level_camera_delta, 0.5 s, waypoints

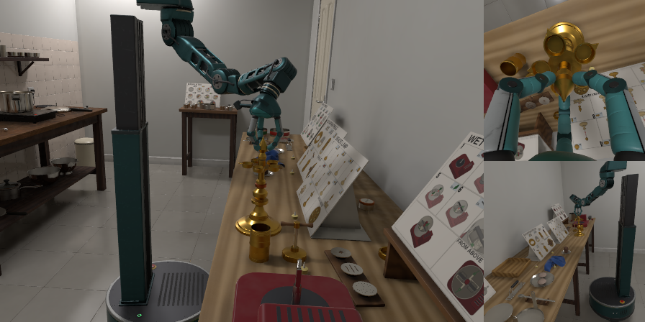R 77 251 1116, -1 100 0, 76 0 65, 28, tips 0 -23 153, 19 11 152, -19 11 152. Base. Camera 535, 1 26 96, 100 -4 0

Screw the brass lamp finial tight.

R499500501500375499508t500496500i504502500m497502500 B500500500
